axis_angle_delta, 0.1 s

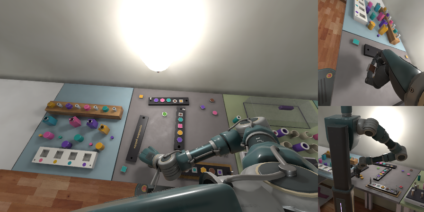R 235 25 31, 0 1 -100, 69 72 1, 11, tips 18 29 106, 18 65 108, 6 43 65, -10 40 59, -21 39 53. Base. Camera 119 -14 753, 52 -9 -85, -17 -99 0

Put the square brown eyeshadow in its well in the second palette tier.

position: 3.0 -2.9 2.3; rotation: 0.74 -0.16 0.65 4.7; gripper: 0.0; thumb: 0.0 0.6 -0.2; index: 0.1 -0.5 -0.2; middle: 0.0 0.0 -0.2; ring: 0.0 0.1 -0.1; little: 0.0 0.1 -0.1
base: 0.0 0.0 0.0
